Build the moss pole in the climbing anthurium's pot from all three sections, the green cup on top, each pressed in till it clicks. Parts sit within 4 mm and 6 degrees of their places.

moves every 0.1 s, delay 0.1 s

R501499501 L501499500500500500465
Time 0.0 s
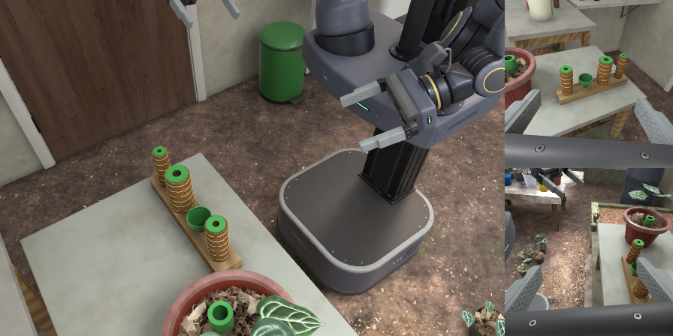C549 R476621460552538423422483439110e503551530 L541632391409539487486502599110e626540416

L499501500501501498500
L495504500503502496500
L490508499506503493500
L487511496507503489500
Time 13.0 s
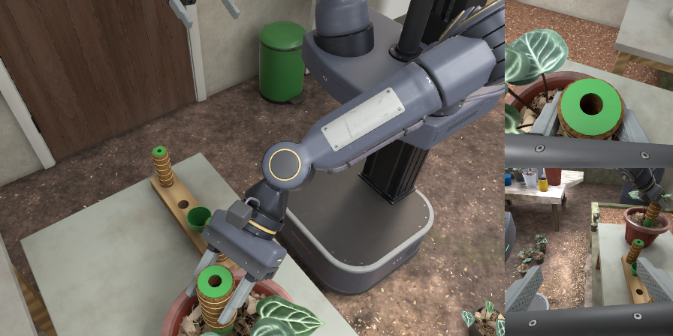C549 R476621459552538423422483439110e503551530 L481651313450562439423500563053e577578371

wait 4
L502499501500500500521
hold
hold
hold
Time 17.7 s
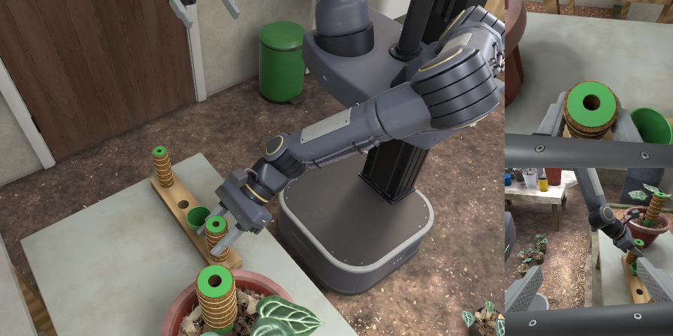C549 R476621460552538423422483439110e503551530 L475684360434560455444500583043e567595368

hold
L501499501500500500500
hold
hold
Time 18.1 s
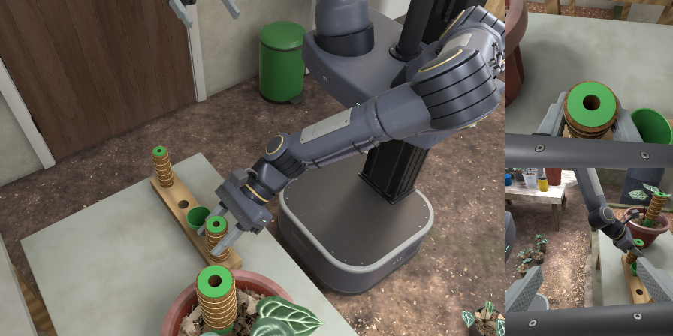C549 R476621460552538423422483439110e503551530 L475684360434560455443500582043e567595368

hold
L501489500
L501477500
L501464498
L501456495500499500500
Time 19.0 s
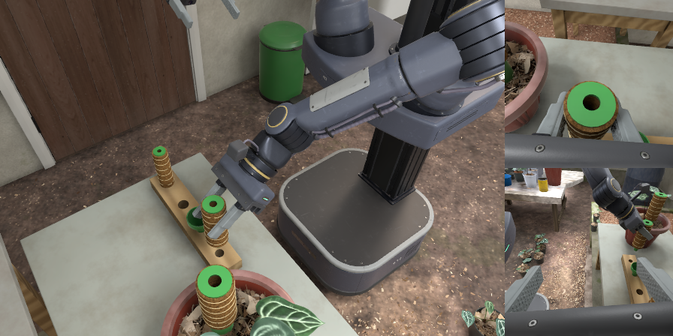C549 R476621460552538423422483439110e503551530 L475661356435560453441500581043e574576374

L503448476500496500500
L503448475500496500500
L504449476500496500500
L504447475500496500500
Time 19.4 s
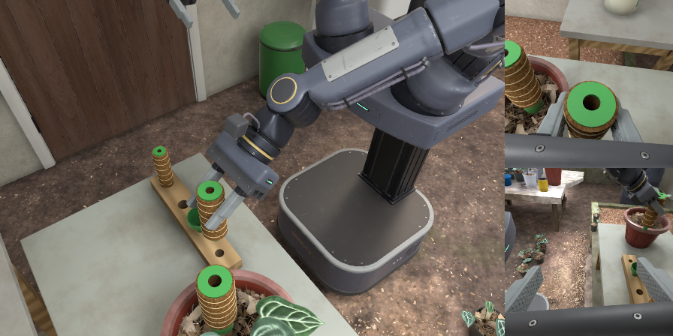C549 R476621460552538423422483439110e503551530 L476643347437560450438500579043e580564381

L505449474500496500500
L505453471500497500500
L506458464500497500500
L506467459500497500500
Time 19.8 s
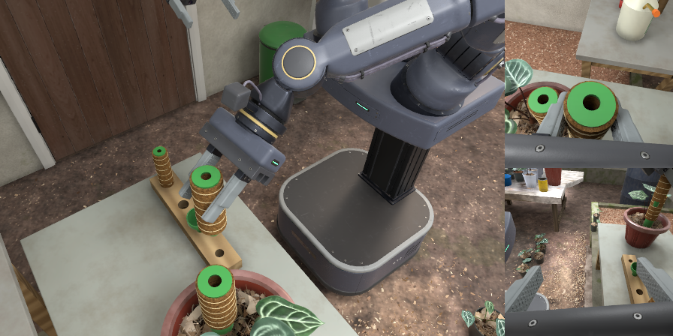C549 R476621460552538423422483439110e503551530 L478622337440560447434500575043e586559383

L506483457499497500500
L505498459
L504510472
L503514485
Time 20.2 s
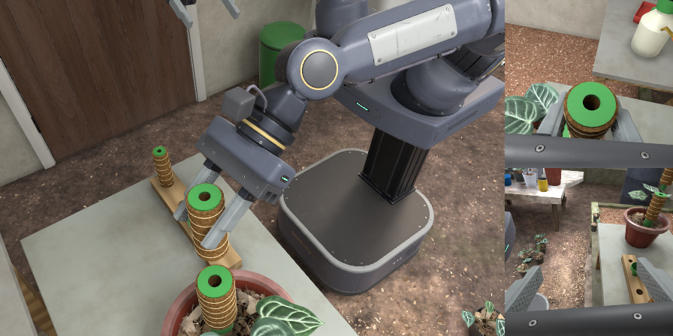C549 R476621460552538423422483439110e503551530 L480612318443560444431501572043e586564378

L501509496
hold
hold
hold
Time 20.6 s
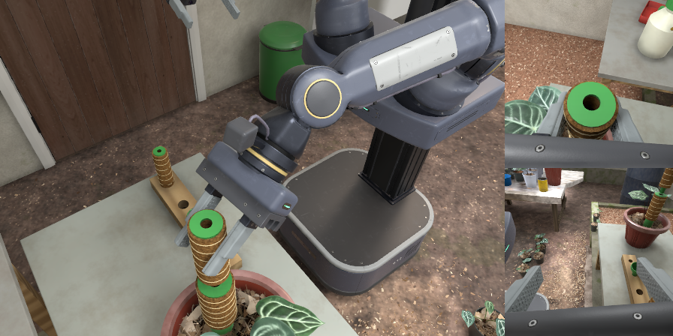C549 R476621460552538423422483439110e503551530 L480616314442560444431501572043e586566376

L501500501
L501502501501499500500
L501504501
L501504501
L501505501
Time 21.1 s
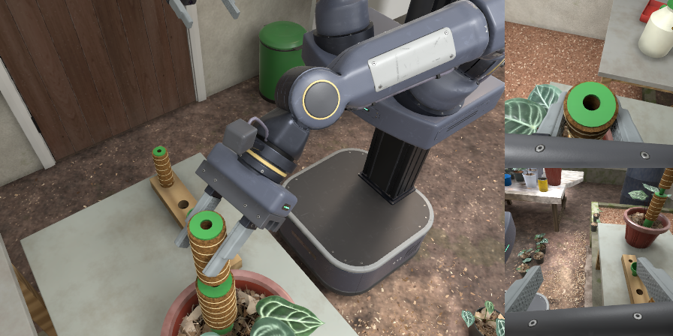C549 R476621460552538423422483439110e503551530 L480617314443560444430500572043e585566376

L501505501
L501506501
L501505501
L501505501
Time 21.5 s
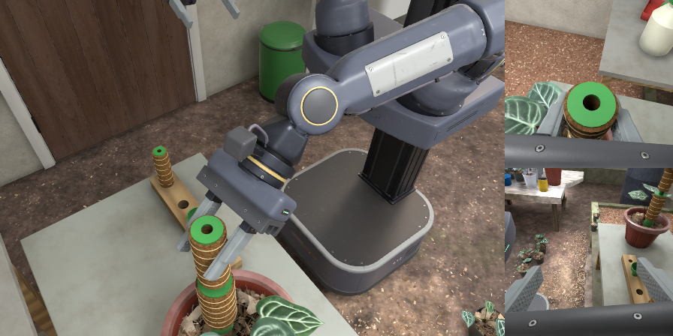C549 R476621460552538423422483439110e503551530 L480619314443560444430500572043e585567376

L501505501
L501505501
L501505500
L501505501
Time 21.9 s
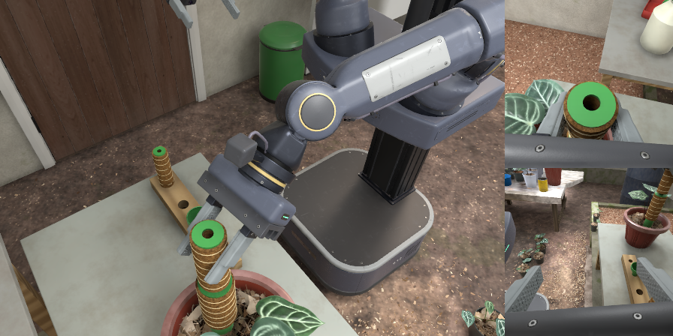C549 R476621460552538423422483439110e503551530 L480622314443560444430500571043e585567376

L501505501
L501505501
L501505501
L501507501
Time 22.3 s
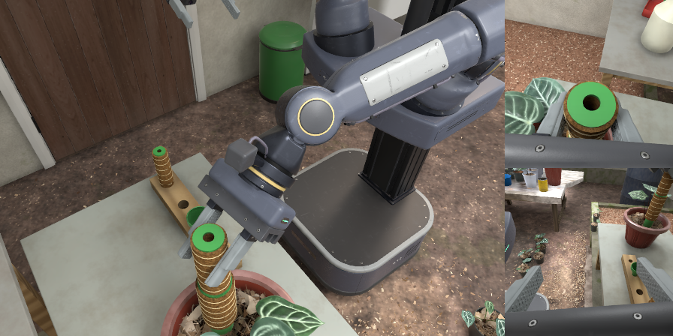C549 R476621460552538423422483439110e503551530 L480623314443560444430500572043e584567376

L501509500501500500500
L501510500
L501511501
L501513501
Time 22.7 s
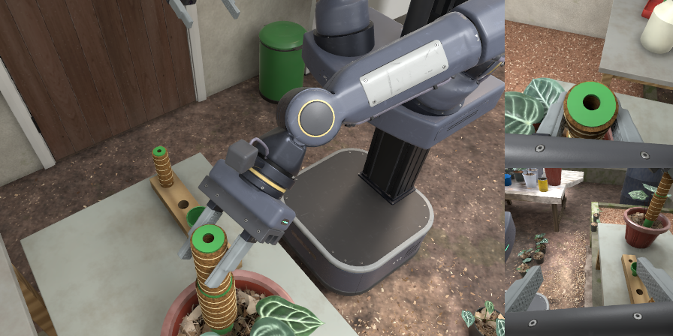C549 R476621460552538423422483439110e503551530 L480624314442559444430500572043e584568376

L501500500500500500500
hold
hold
hold
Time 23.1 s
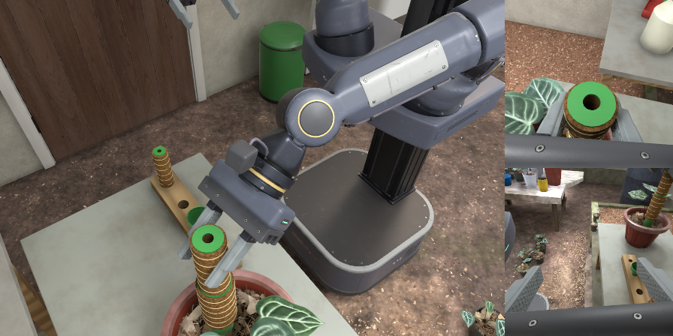C549 R476621459552538423422483439110e503551530 L480624314442559444430500572043e584568376

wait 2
L501499501
L502498501501500500500
L502497501
L501496501
hold
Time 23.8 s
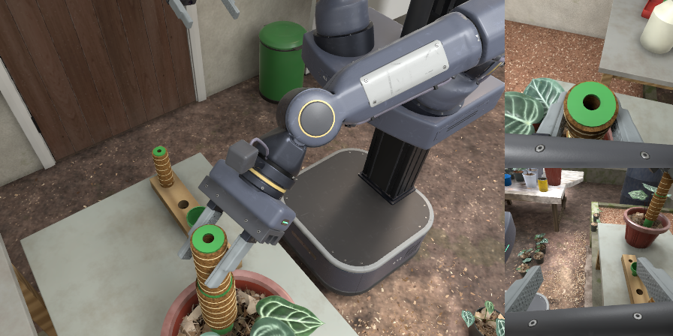C549 R476621460552538423422483439110e503551530 L480624314442559444430500572043e584567376

L501495501
L501499501500500500500
hold
hold
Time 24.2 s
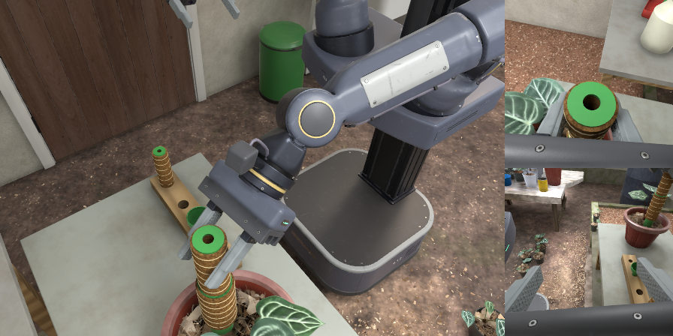C549 R476621459552538423422483439110e503551530 L480624314442560444430500572043e584568376

L502499501
hold
hold
L502499501500500500521
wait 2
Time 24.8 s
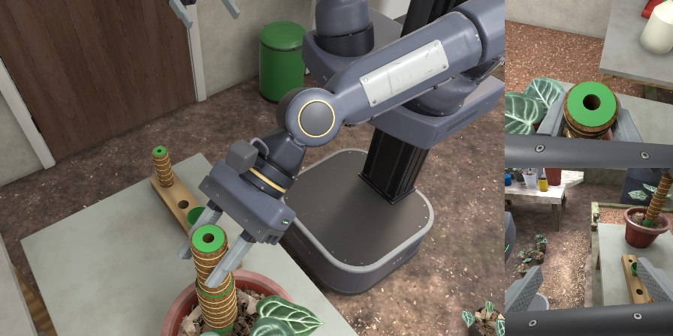C549 R476621460552538423422483439110e503551530 L480624314442559444430500572043e584567376

hold
hold
hold
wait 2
L509498509
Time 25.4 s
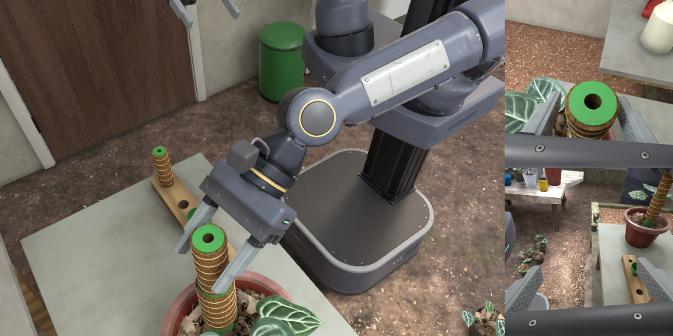C549 R476621460552538423422483439110e503551530 L481624314442560444430500572064e585567376

L519497519
L530496531500501500500
L533498539500502500491
L526504547500503500500
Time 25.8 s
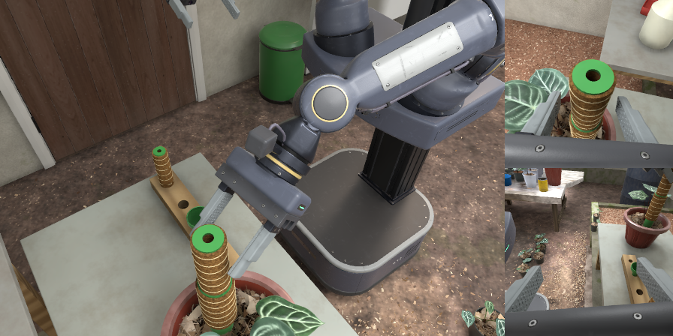C549 R476621460552538423422483439110e503551530 L487623321442559444431500572064e590561380

L514512553500504500500
L501519555501505500500
L491523552501505500500
L483526552500506500500
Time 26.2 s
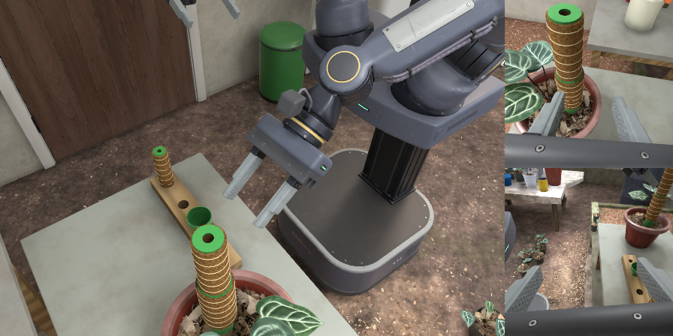C549 R476621460552538423422483439110e503551530 L493627341439559447434500575055e595553388

L480527550500506501500
L479527549500507501500
L478527549500507501500
L478527549500507501500
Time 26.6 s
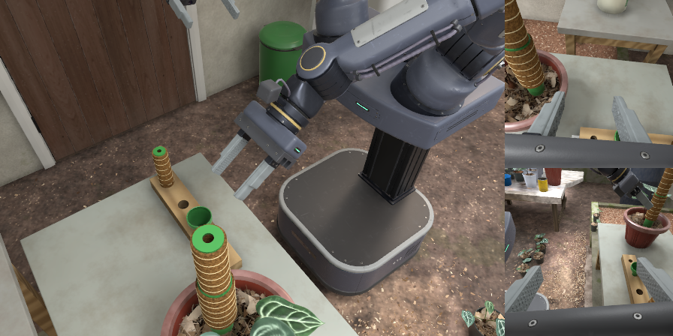C549 R476621460552538423422483439110e503551530 L486638361434559453441499581055e587556386

L478527549500507501500
L479526548499506500500
L479526547499506500500
L478526549500507501500
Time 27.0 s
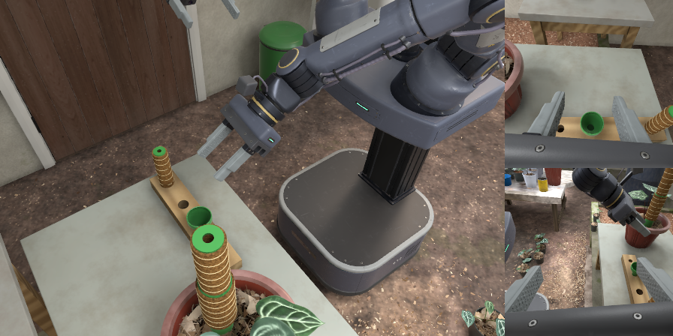C549 R476621460552538423422483439110e503551530 L476649381430558459449500586055e574564384

L479526547500506501500
L478527548500506501500
L477528546500506501500
L475528543500505501500
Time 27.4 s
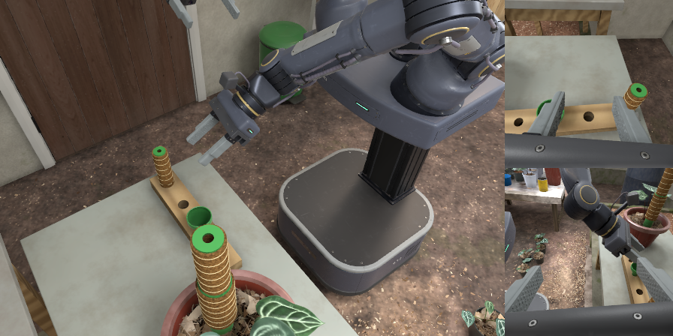C549 R476621460552538423422483439110e503551530 L468659398427557464456500590055e558574387

L476527536500504500500
L479522524
L484516511
L491507503500501501500
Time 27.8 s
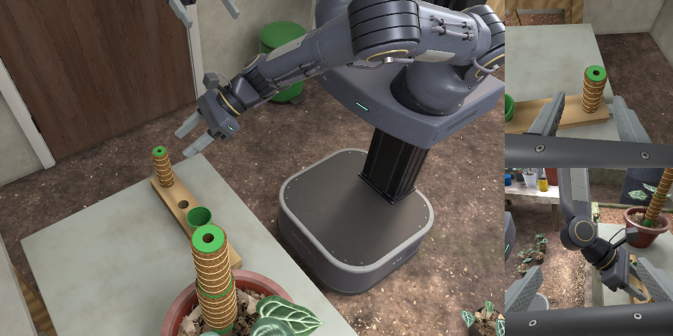C549 R476621460552538423422483439110e503551530 L457671415424557469462500592055e545586393

hold
L501499499
hold
hold
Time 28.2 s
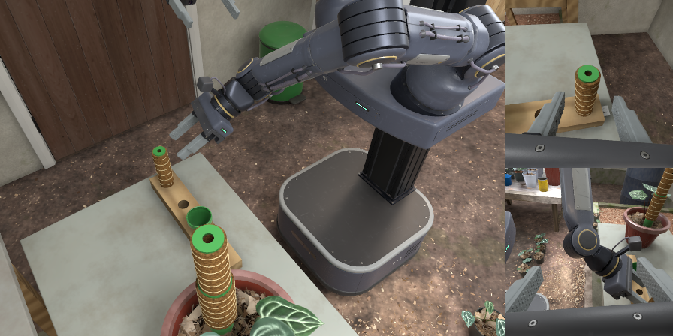C549 R476621460552538423422483439110e503551530 L454673416423557469463500593055e543588394

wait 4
L493505495
L484512490
L476519486
L473521487499500500491
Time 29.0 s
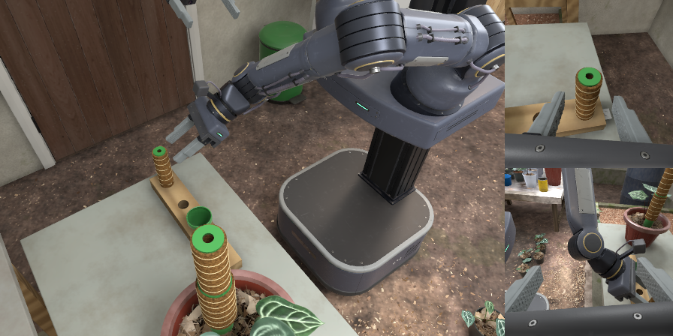C549 R476621460552538423422483439110e503551530 L451676414424557469462499593055e541591394

L476519489
L483512493
L491506496
hold
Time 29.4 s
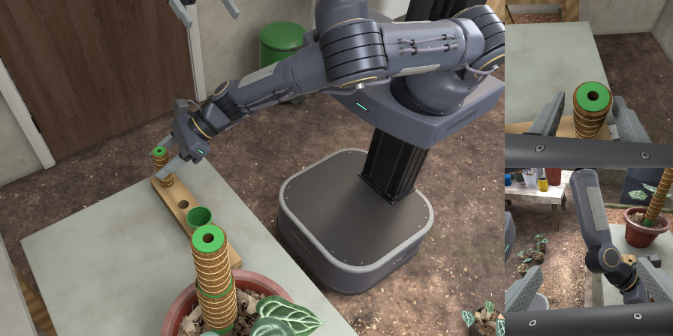C549 R476621460552538423422483439110e503551530 L441683409424557469462500593053e537600396

hold
L501498500500500501460
L501499499500500500460
L502499499500500500467
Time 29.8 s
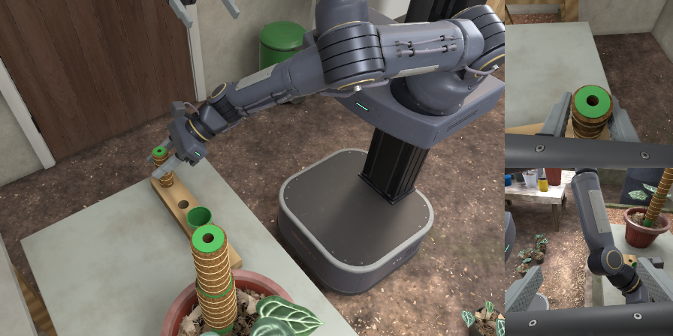C549 R476621460552538423422483439110e503551530 L440684409423556469462500593033e537601396

hold
L501499500
hold
hold
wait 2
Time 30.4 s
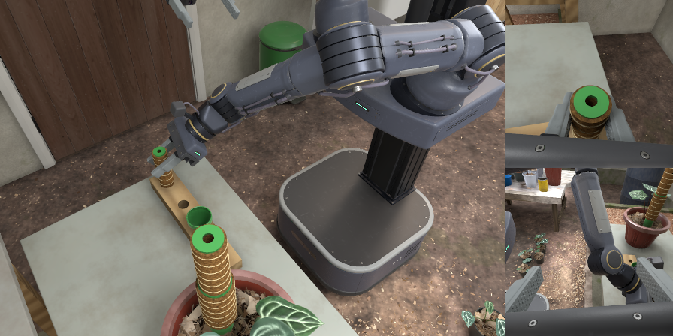C549 R476621460552538423422483439110e503551530 L440684409424556469462500593032e537601396

hold
L501489500
L502477499
L504463495500499500500
L506455488
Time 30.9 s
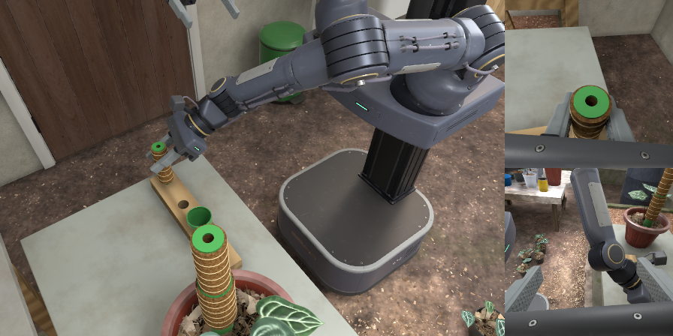C549 R476621460552538423422483439110e503551530 L440680409424556469462500593032e538598396

L510452478500498500500
L513454470500497500500
L516456464500496500500
L517458462500495500500
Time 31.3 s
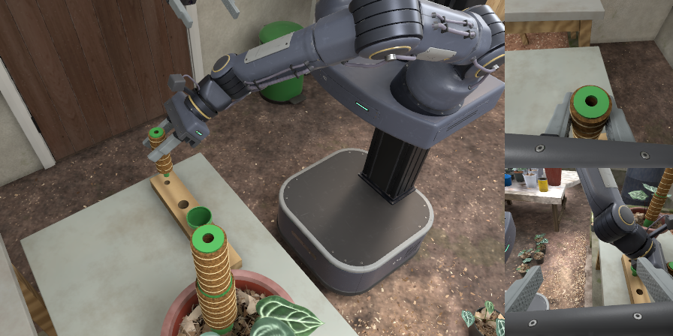C549 R476621460552538423422483439110e503551530 L444660399425556466459500591032e546584393

L517459461500495500500
L518460460500495500500
L518459458500495500500
L518459459500494500500
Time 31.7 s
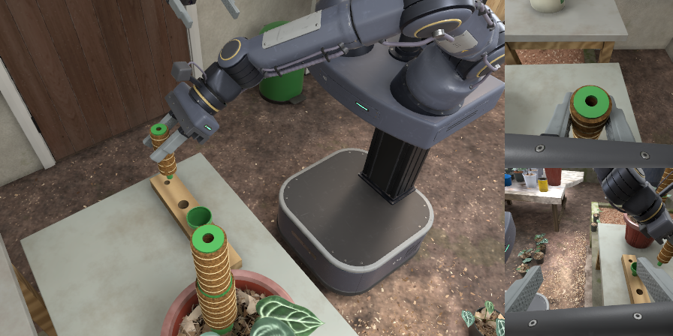C549 R476621460552538423422483439110e503551530 L451643383427556461453500588032e558572389

L518458459500494500500
L518459459500494500500
L518459459500494500500
L518460460500494500500
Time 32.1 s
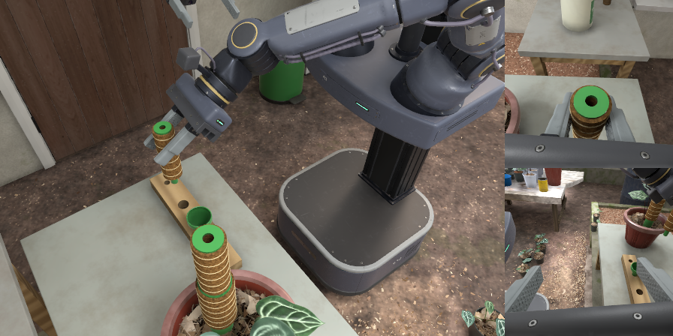C549 R476621460552538423422483439110e503551530 L458627366431557455446500584032e570564387

L518459461499494500500
L518460460499495500500
L518460460500495500500
L518459460500495501500
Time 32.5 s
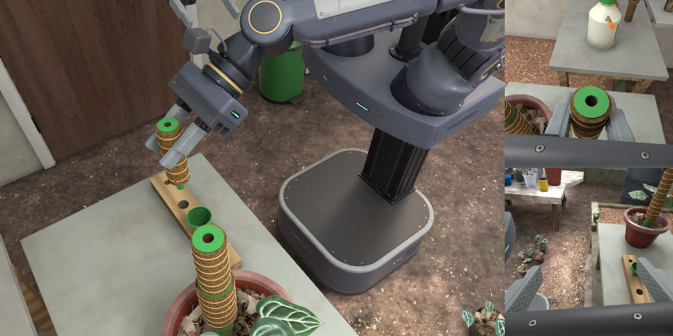C549 R476621460552538423422483439110e503551530 L465611350434557450440501580032e579560386

L519458460500495501500
L519459459499495500500
L519462458499495500500
L519466458500496500500
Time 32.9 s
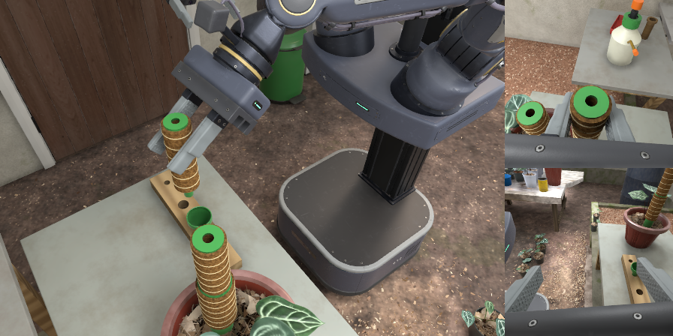C549 R476621460552538423422483439110e503551530 L472594333438556445434501575032e585559384

L519474458500496500500
L519484459
L513500471
L509508483
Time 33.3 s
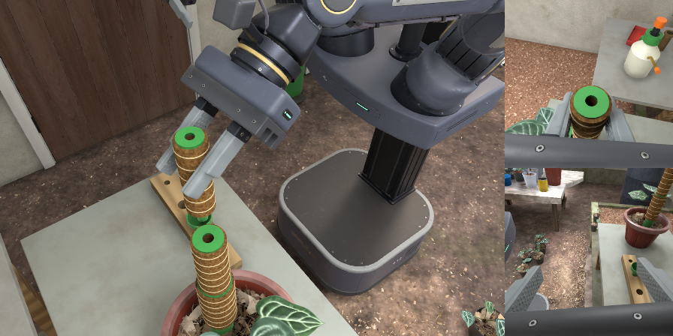C549 R476621460552538423422483439110e503551530 L479586316441557443431501572032e586562381

L504508494
L502503499500499500500
hold
hold
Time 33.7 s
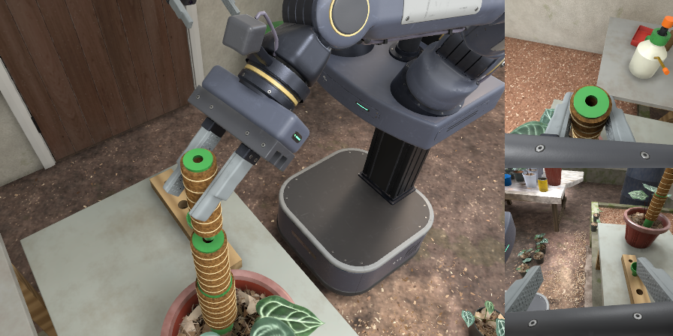C549 R476621460552538423422483439110e503551530 L481588313441556442431501572032e587563379

hold
hold
hold
L500499502
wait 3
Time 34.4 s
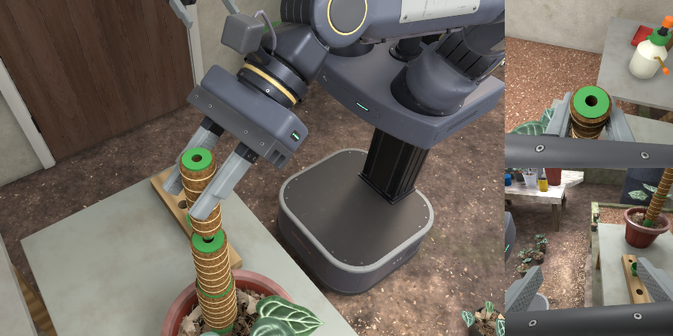C549 R476621460552538423422483439110e503551530 L480588314441556442430501572032e587563379

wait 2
L501501501
L501503501
L501505501
L501505501
L501505500
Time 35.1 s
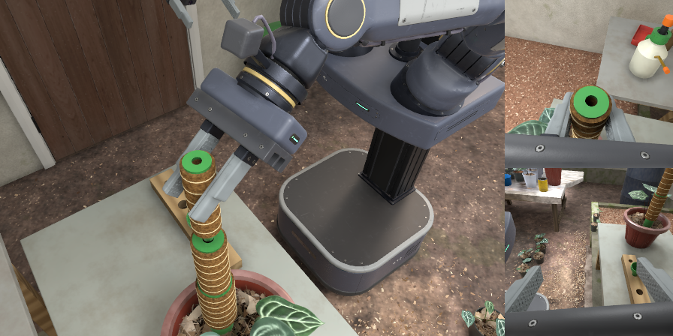C549 R476621460552538423422483439110e503551530 L480590314441556442430501572032e587563379

L501506500
L501506501
L501505501
L502504501
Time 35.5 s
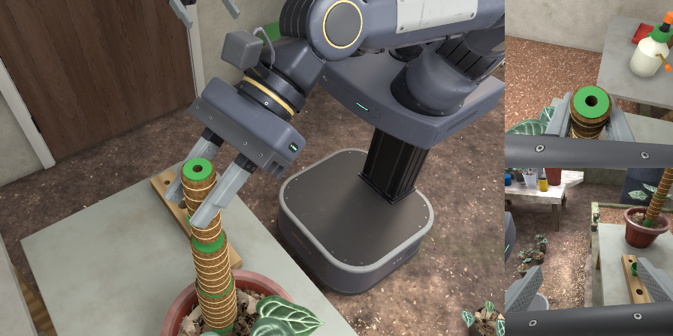C549 R476621460552538423422483439110e503551530 L480592314441556442431501572032e587563379

L501505501
L501506500
L501505500
L501505500
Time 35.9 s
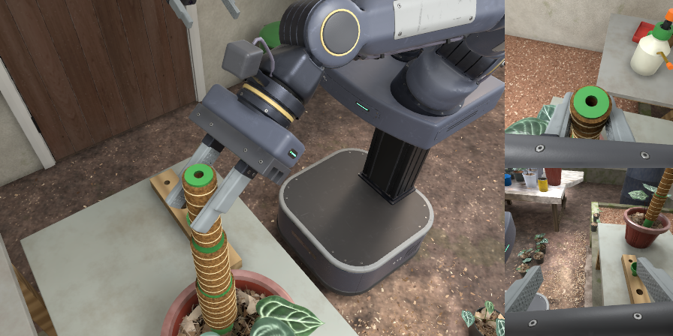C549 R476621460552538423422483439110e503551530 L480595314441556442430501572032e587563378

L501505501
L501507501
L501509501500501500500
L501511500
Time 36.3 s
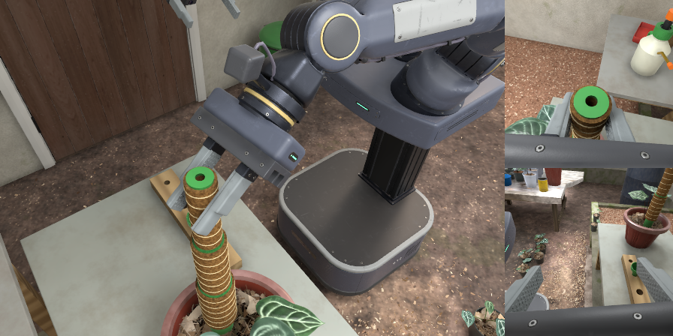C549 R477621460552538423422483439110e503551530 L480595314441556442430501572032e588563378

L500512500
L500514500
L501499500500500499500
hold
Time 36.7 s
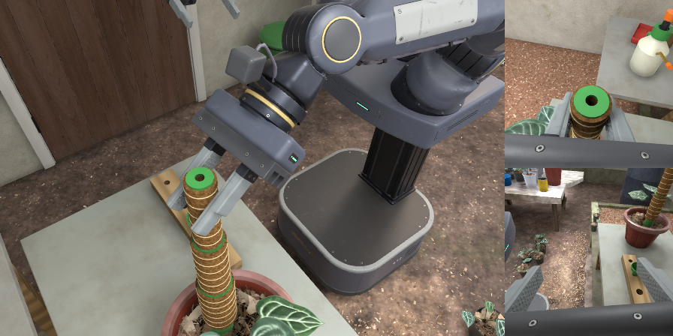C549 R476621460552538423422483439110e503551530 L480596314440555442431501572032e588563378

hold
L502499501500500500500
hold
hold
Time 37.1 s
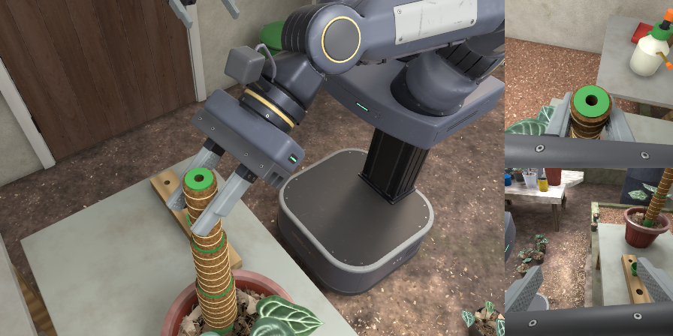C549 R476621460552538423422483439110e503551530 L480596314440555442431501572032e588563378

hold
L501498501500499499500
L501497501
hold
L502496501
L501499501500500500500
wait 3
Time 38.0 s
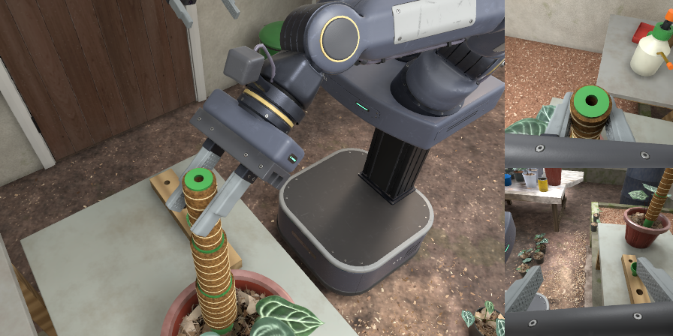C549 R476621460552538423422483439110e503551530 L480596314440556442431501572032e588563378

hold
hold
L502499501500500499521
hold
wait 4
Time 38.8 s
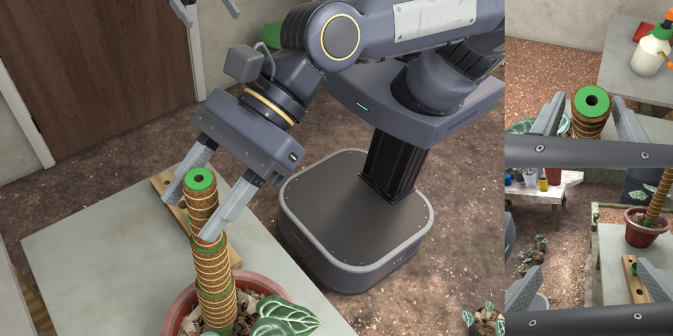C549 R476621460552538423422483439110e503551530 L480595314441556442431501572053e588563378

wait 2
L509498509
L517498518
L523502529
L522513535500501500521
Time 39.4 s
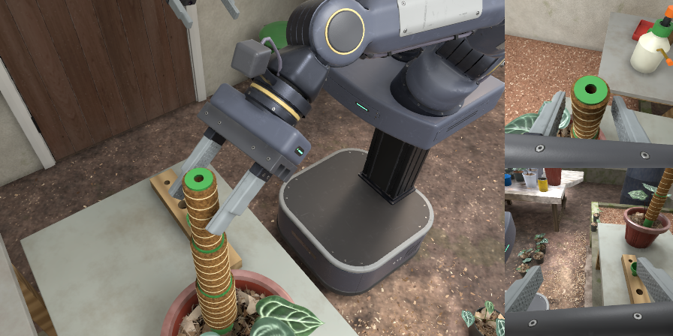C549 R476621459552538423422483439110e503551530 L483595317441556442431501572053e591560380

L516526539500502500500
L508536537500503500500
L500542536501503500500
L497543534501504500500
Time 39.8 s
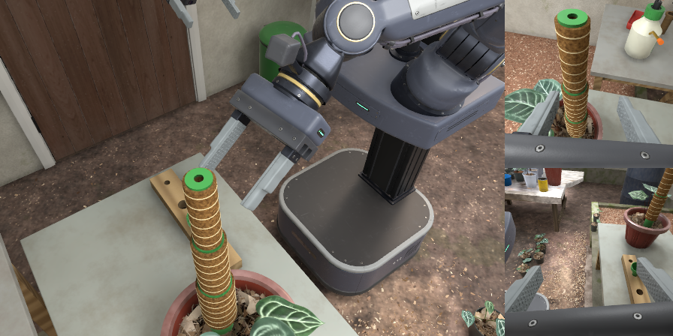C549 R477621460552538423422483439110e503551530 L489605332439556443432501574074e598553387

L496544534500504500500
L497545534500504501500
L496545534501504501500
L496544532501504500500
